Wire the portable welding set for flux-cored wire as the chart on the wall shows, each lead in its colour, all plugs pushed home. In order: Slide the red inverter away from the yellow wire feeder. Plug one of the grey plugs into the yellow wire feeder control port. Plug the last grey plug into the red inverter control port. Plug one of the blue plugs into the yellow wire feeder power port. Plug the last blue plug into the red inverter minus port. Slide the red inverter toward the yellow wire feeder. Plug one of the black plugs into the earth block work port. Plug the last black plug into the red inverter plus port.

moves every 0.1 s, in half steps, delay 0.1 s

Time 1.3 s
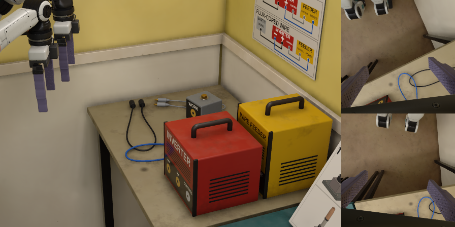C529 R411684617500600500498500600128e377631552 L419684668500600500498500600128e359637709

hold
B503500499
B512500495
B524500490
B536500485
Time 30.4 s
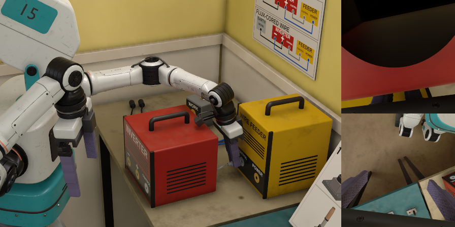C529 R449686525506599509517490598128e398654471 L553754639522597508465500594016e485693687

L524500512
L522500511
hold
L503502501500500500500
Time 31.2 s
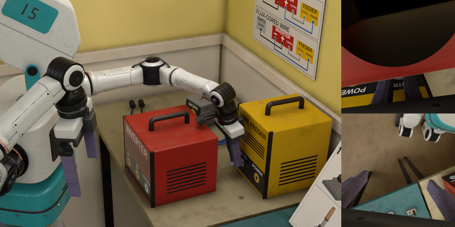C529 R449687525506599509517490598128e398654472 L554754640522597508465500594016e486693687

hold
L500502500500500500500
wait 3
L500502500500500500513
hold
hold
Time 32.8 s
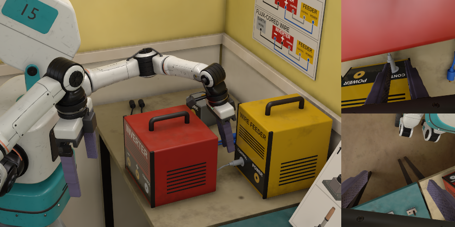C529 R449687525506599509517490598128e398654471 L545739648523597496473510596029e477689702

L464480610477494503500
L472480617487470500500
L476478621496448497500
L478478625500432496500
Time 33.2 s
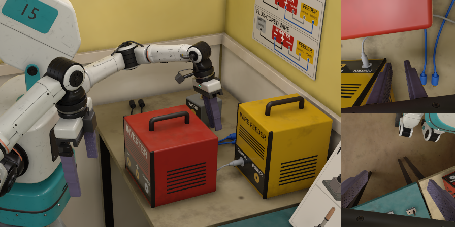C529 R449687525506599509517490598128e398654471 L538735673525596489454522586026e460691719

L471484624503426496500
L458490620503424496500
L442498612500426496500
L430506607497430495500
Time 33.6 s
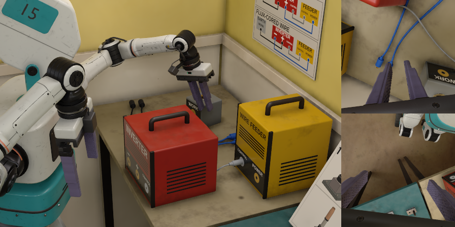C529 R450687525506599509517490598128e398654471 L530732697530595504419524553026e448692726

L426512603497434495500
L428516602500438496500
L431520605503444496500
Re500500500 L435524607504450498500e428510509
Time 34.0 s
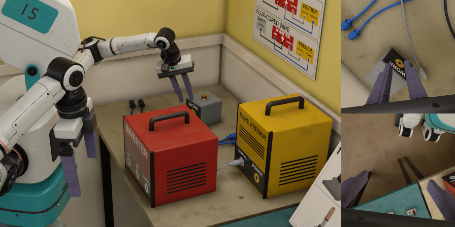C529 R449687525506599509517490598128e398654471 L514735720529594518404528508026e429693732

L445538602504458500500e442510506
L460550591504466500500e458504502
L478552566505476502500e477500503
L495546532503488501500e495498503
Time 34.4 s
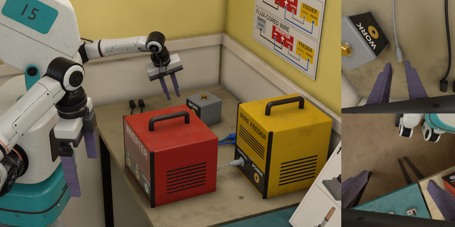C529 R449687525506599509517490598128e398654472 L503744741523593528407529480026e415695733

L504528512
L502510504
hold
hold
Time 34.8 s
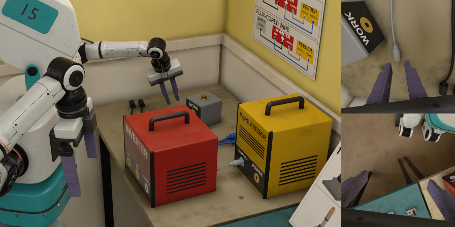C529 R449687525506599509517490598128e398654472 L503749744522593530407529477026e414695733

hold
hold
L510518502501502502500
L520538503500504504500
L521550505
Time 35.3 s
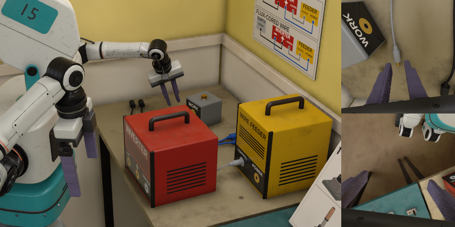C529 R449687525506599509517490598128e398654472 L505753744521593530406528479026e417694733

L515552503
L513542502
L510530502
L504516500500502500500
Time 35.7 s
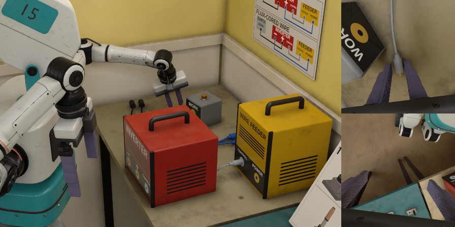C529 R449687525506599509517490598128e398654472 L508762745521593530406527479026e419694733

L500504500
hold
L500500500500500500474
hold
hold
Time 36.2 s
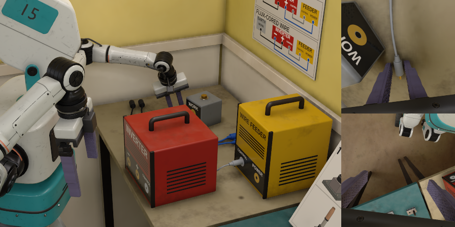C529 R449687525506599509517490598128e398654472 L508763745521593529406527480026e420694733

hold
hold
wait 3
L488476495
L477448487500502500500
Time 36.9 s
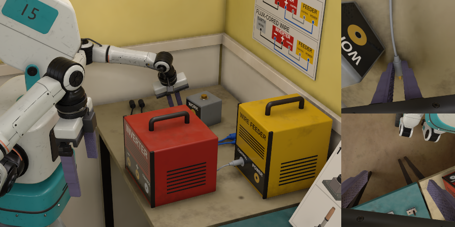C529 R449687525506599509517490598128e398654472 L508763745521593529406527480016e420694733

L471426468500510504500e481504503
L472418447503522510500e496506500
L483422425504536516500e518504500
L495430410506546520500
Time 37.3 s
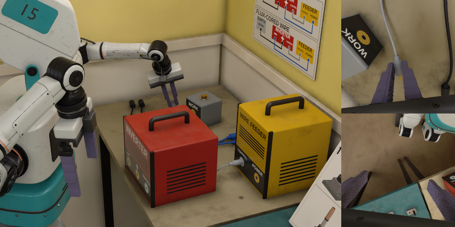C529 R449686525506599509517490598128e398654472 L502746736521594528403524492016e417695733

L509436402512552518500
L520442401515558515500
L534450402519562510500
L545454406522564504500
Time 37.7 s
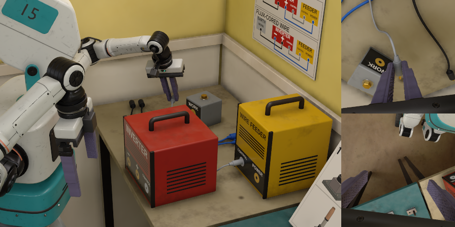C529 R449687525506599509517490598128e398654472 L505732715521593529407511534016e432693731

L555460407523566497500
L562464408521566493500
L565468404518560488500
L564472400516552487500e557484472
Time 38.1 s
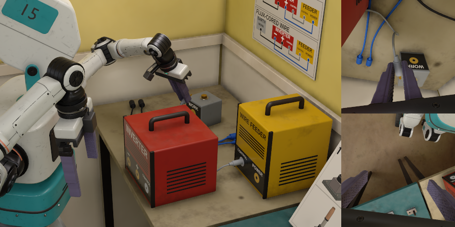C529 R449687525506599509517490598128e398654472 L516725697536588531431503572016e444692728

L561478397511540487500
L557482395508530489500
L552488393506520490500
L547492393502512492500
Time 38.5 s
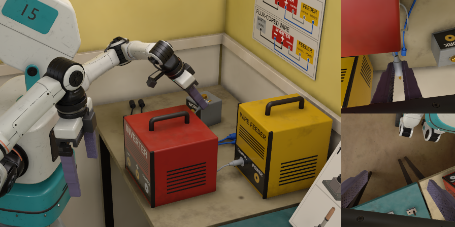C529 R449687525506599509517490598128e398654472 L531719671554580525459499591016e464688715

L546496391502508495500
L545498392500504496500
L545498392499502498500
L542500392
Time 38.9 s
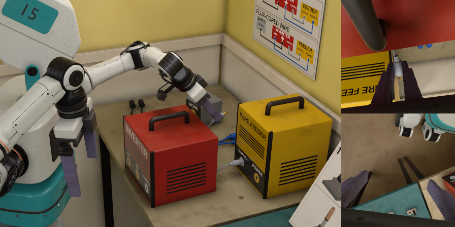C529 R449687525506599509517490598128e398654472 L541718647558578523463499593016e480685696

L542502392498504501500
L539504391496502502500
L528508387496500505500
L510514388494498510500
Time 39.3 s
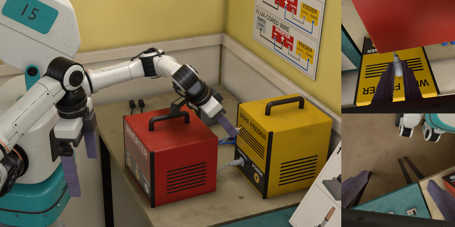C529 R449687525506599509517490598128e398654472 L550719622556580522464499593016e489683673

L478520394492498515500e510480413
L446526404490496519500e500466432
L426528424489494522500e495468453
L419528446489494522500e497480472
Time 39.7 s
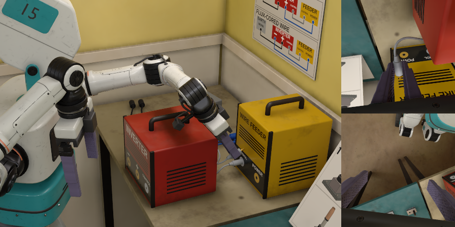C529 R449687525506599509517490598128e398654472 L543724600545587519461500592016e490677656

L435522467491494516500e499494489
L457514482495496512500e499494494
L480506492e498492496
hold
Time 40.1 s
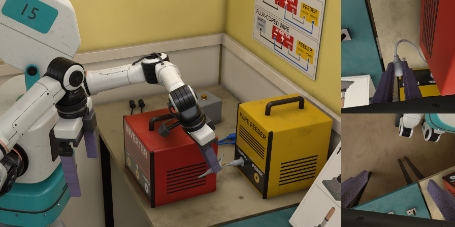C529 R449686525506599509517490598128e398654471 L531728593535592516458500591016e490675655

L500500500
hold
L495500498
L476504490499498498500
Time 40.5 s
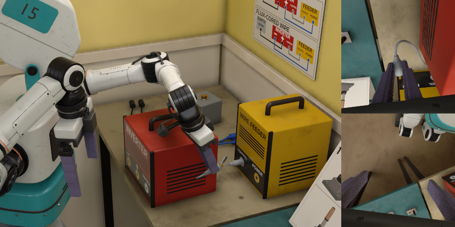C529 R449687525506599509517490598128e398654471 L530728593534593516458500591016e490675655

L456510481500498496500e494480489
L439512476503496496500e491474480
L432512475504496495500e490474473
L432516475503496496500e488472470
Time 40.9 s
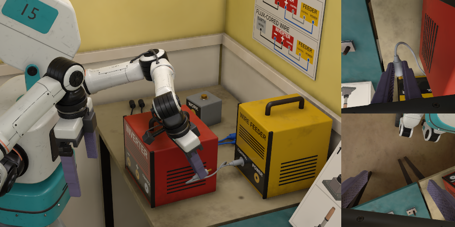C529 R449687525506599509517490598128e398654472 L518731588538591518456500590016e488671651

L432516475503496496500
L430516476503496496500e489484463
L430516476501496497500e484474461
L439514478501496497500e485478463
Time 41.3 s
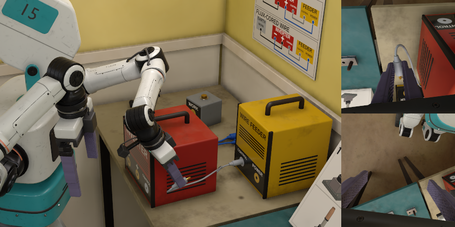C529 R450687525506599509517490598128e398654472 L505734583540589521454500589016e486667645

L451512485
L473506492500498500500
L491502496
hold
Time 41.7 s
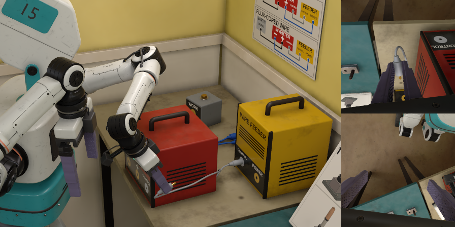C529 R449687525506599509517490598128e398654471 L496736581541588522452500588016e484665638

hold
L476504497499500503500
L452508496
L437512497498502505500
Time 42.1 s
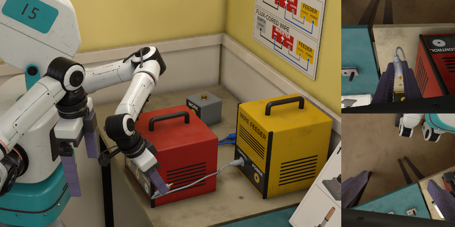C529 R450687525506599509517490598128e398654471 L493737580540589522452500588016e484665638

L431514503498502508500
L430520513498502510500
L434524524498502513500
L449526541497504515500
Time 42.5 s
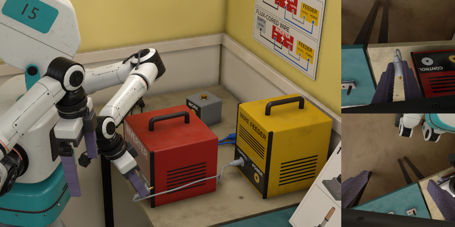C529 R449687525506599509517490598128e398654471 L476741583536591520454499589016e484666636

L466528555498506517500
L475534559499506519500
L483538557499506519500
L491536548498506517500
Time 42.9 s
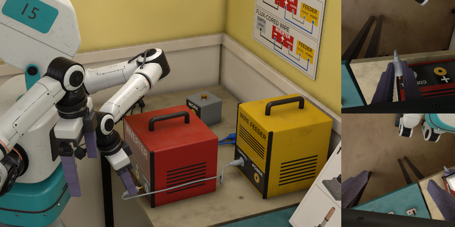C529 R450687525506599509517490598128e398654471 L471749595525595517458495591016e488671649

L497530538499504514500
L498518522500502509500
hold
hold
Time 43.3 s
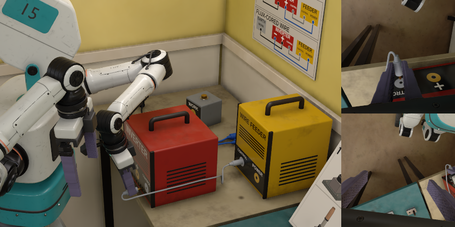C529 R450687525506599509517490598128e398654471 L470753600519597515461494592016e490675657

hold
L501502502
L504502503502502499500
L509500504
L512500505
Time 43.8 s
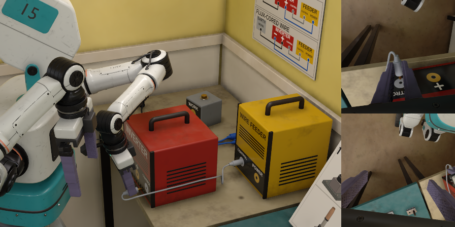C529 R449687525506599509517490598128e398654471 L471753601520597515461493592016e490675657

L512500505502500499500
L512500505
L512500505
L512500505
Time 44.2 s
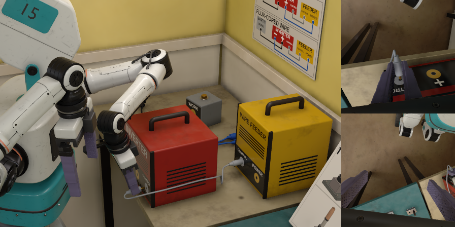C529 R449687525506599509517490598128e398654471 L473753602521596516461493592016e490675658

L509500504
L514500504
L517498507
L518496508
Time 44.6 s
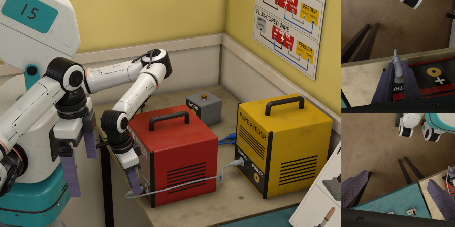C529 R449687525506599509517490598128e398654471 L474753602519597516462493592016e490676660

L517496507
L517496507
L521496509
L524496510
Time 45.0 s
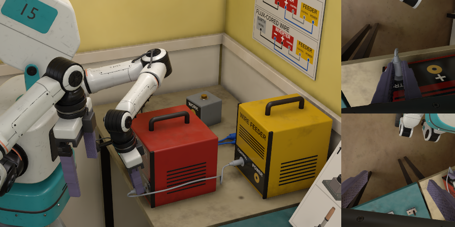C529 R449686525506599509517490598128e398654471 L476753603518597515462493592016e490676663

L524498510
hold
hold
hold
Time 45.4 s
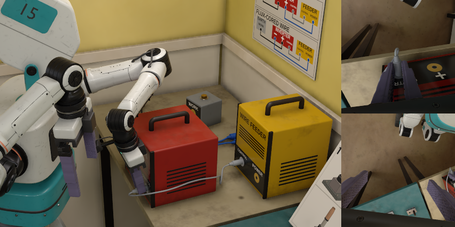C529 R449687524506599509517490598128e398654471 L477753603518597515462493592016e489676664

L509500504503500496514
L500496500502500499500
L493476495
L483448489e492464486
L471412488499502498500e483444489
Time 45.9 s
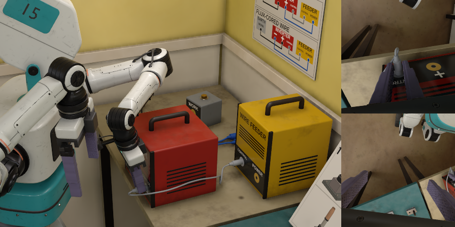C529 R450687525506599509517490598128e398654471 L476750603517597515462492592030e489676663

L466396496
L466390504497502499500
L469388514496502500500e470438525
L480388531496502500500e457430550
